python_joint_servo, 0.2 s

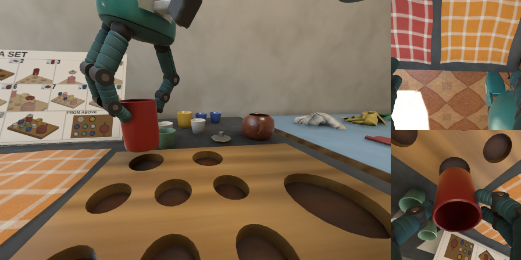R joints 120 40 -69 118 87 -85 -31, 398 54 922, 18 19 -97, -72 69 0, 47, tips 0 -32 145, 12 30 147, -12 33 146. L joints 78 132 -24 124 -46 97 -57, 300 367 1068, 0 0 -100, 0 -100 0, 126, tips 0 75 145, 12 -74 147, -12 -74 147. Torso joints 378. Base. Head -6 17. Camera 187 -9 946, 95 -10 -29, -10 -100 0
right.servo_j([2.088, 0.706, -1.199, 2.068, 1.527, -1.491, -0.539])
right.gripper.move(0.047)
right.move_thumb(0.000, -0.032, 0.145)
right.move_index(0.012, 0.030, 0.147)
right.move_middle(-0.012, 0.033, 0.146)
left.servo_j([1.369, 2.307, -0.420, 2.166, -0.802, 1.701, -0.999])
left.gripper.move(0.126)
left.move_thumb(0.000, 0.075, 0.145)
left.move_index(0.012, -0.074, 0.147)
left.move_middle(-0.012, -0.074, 0.147)
torso.move(0.378)
base.move(0.000, 0.000, 0.000)
head.move(-0.100, 0.299)

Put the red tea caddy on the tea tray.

right.servo_j([2.077, 0.710, -1.204, 2.077, 1.515, -1.486, -0.536])
right.gripper.move(0.032)
right.move_thumb(0.000, -0.019, 0.142)
right.move_index(0.012, 0.021, 0.145)
right.move_middle(-0.012, 0.023, 0.145)
head.move(-0.100, 0.300)
